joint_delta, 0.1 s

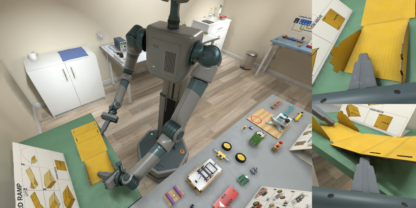R joints -22 29 -17 97 73 8 129, 475 -288 818, 92 23 -31, 24 -97 0, 0. L joints 35 -2 -19 38 74 -60 65, 683 -69 819, 16 -85 -51, -95 0 -31, 0. Torso joints 905. Base. Camera 850 404 1774, -63 -38 -68, -55 83 4

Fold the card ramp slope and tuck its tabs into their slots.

R511431573501499410448501 L504496495479491509498500 T499 B500500500
